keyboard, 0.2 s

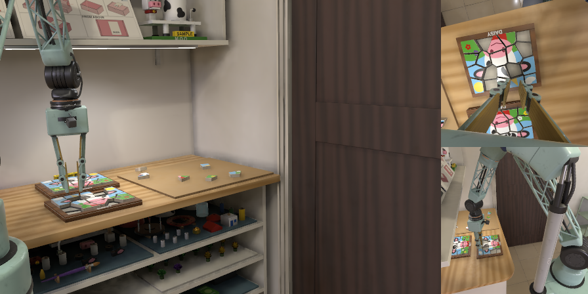R -474 361 1382, 0 100 0, -94 0 -33, 27. Base. Camera 425, -1 18 98, 100 3 0

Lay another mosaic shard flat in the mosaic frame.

> d29 r7 w28
